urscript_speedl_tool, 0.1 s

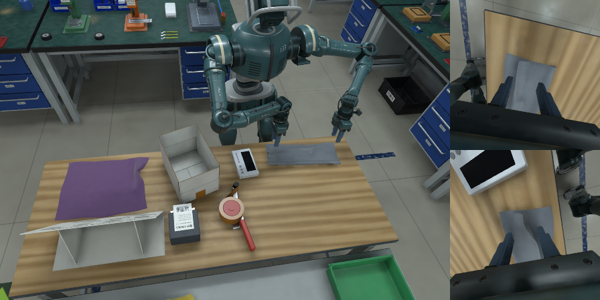R 306 1069 903, 0 98 -19, -9 19 98, 45. L 625 1071 944, 1 98 -19, 9 -19 -98, 45. Base. Camera 1167, 4 79 61, 100 -5 0

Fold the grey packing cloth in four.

speedl(in_tool([0.000, 0.000, 0.000, 0.00, 0.00, 0.00]), a=5) # right
rq_move(152) # right
speedl(in_tool([0.000, 0.000, 0.000, 0.00, 0.00, 0.00]), a=5) # left
rq_move(150) # left
set_base([0.000, 0.000, 0.00])
